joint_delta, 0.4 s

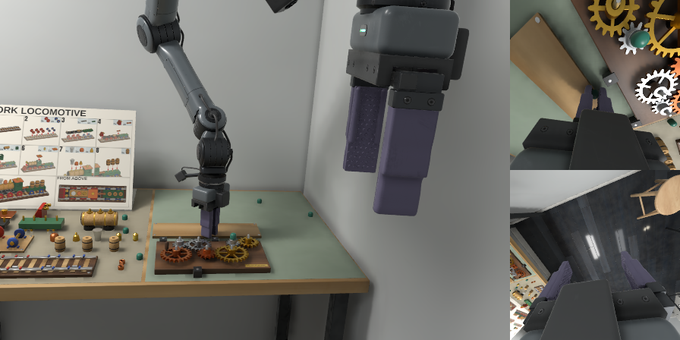R joints -6 107 -12 130 -65 2 129, 303 -437 414, 0 0 -100, 0 -100 0, 94. L joints -23 49 -39 96 -23 -42 40, 135 325 22, 0 0 -100, -56 -83 0, 14. Torso joints 767. Base. Camera 192 -791 514, 4 96 -28, 100 -2 7

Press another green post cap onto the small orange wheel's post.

R501500499500500500500500 L478528521565470472540486 B500500500
